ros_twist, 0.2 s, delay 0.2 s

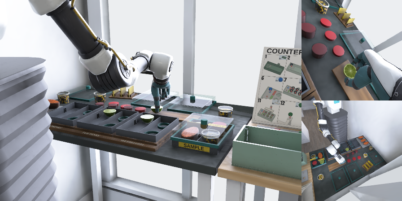R 558 -390 33, 0 0 -100, 99 17 0, 24, tips 15 19 124, 15 73 125, 6 43 71, -10 40 63, -21 39 57. Base. Camera -706 -540 439, 95 13 -28, 13 -99 -2

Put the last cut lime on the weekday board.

twist: {linear: {x: -0.047, y: 0.006, z: 0.094}, angular: {x: 0.00, y: 0.00, z: -0.27}}
gripper: {position: 0.021}
thumb: {thumb_x: 0.000, thumb_y: 0.000, thumb_z: 0.000}
index: {index_x: 0.000, index_y: 0.000, index_z: 0.000}
middle: {middle_x: 0.000, middle_y: 0.005, middle_z: 0.007}
ring: {ring_x: -0.005, ring_y: 0.000, ring_z: 0.004}
little: {little_x: 0.000, little_y: 0.000, little_z: 0.000}
cmd_vel: {linear: {x: 0.000, y: 0.000}, angular: {z: 0.00}}
